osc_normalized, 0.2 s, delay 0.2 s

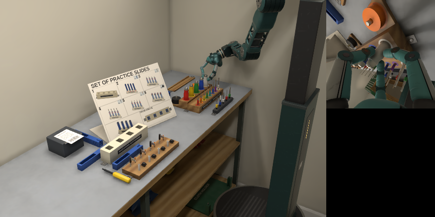R 464 -165 89, 11 58 -81, -91 -26 -31, 23, tips 0 -22 152, 13 8 149, -19 11 153. Base. Camera -463 1611 922, 51 -73 -46, -82 -57 -2

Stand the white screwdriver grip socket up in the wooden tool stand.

[0.000, 0.000, 0.000, 0.000, 0.000, 0.000, 0.67, 0.000, -0.025, 0.006, 0.006, 0.005, 0.002, -0.026, 0.020, 0.012, 0.000, 0.000, 0.000]
